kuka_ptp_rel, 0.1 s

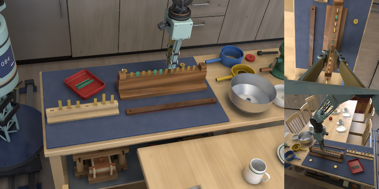R joints -9 48 88 0 44 -21, 893 140 156, 1 0 -100, -50 87 0, 18. Torso joints 166. Base. Camera 1019 -1042 1081, -14 70 -69, 96 27 8

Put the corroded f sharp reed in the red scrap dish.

PTP_REL {A1 0.33, A2 -0.79, A3 2.15, A4 -0.02, A5 -1.37, A6 -0.32}
GRIP(17.5)
